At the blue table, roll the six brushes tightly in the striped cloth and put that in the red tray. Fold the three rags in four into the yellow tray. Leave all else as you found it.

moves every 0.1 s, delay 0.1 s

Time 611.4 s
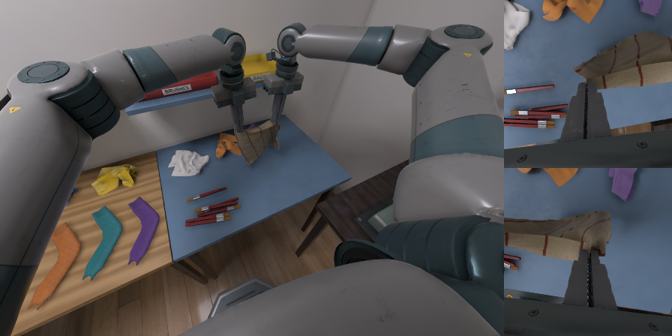C549 R520600395491600502590507542003e597531347 L485600379505600507591493541001e422536312 E477549

hold
hold
hold
hold
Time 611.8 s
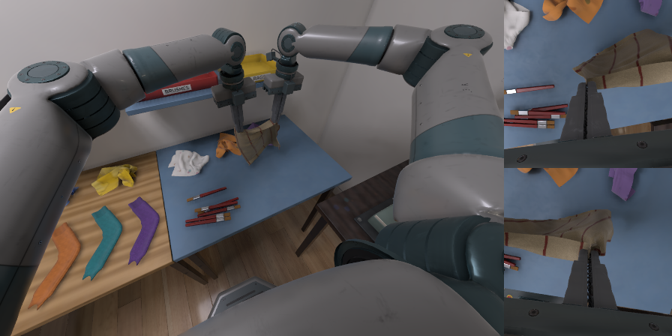C549 R520600395491600502590507542003e597531347 L485600379505600507591493541001e422536312 E477549

hold
hold
hold
R499502500 L499503500
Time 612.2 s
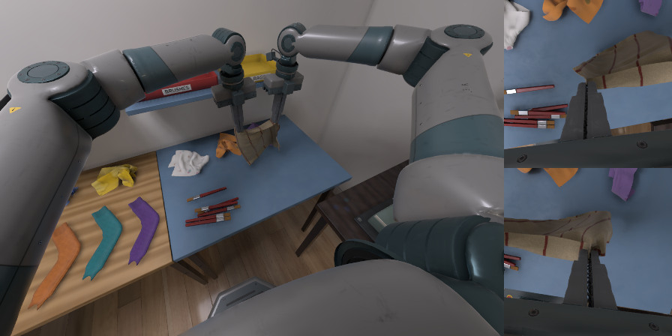C549 R520600395491600502590507542003e597531347 L485600379505600507591493541001e422536312 E477549

R498506501 L498506502
R497510503 L497510503
R497511504 L497511504
R498512504 L498512503
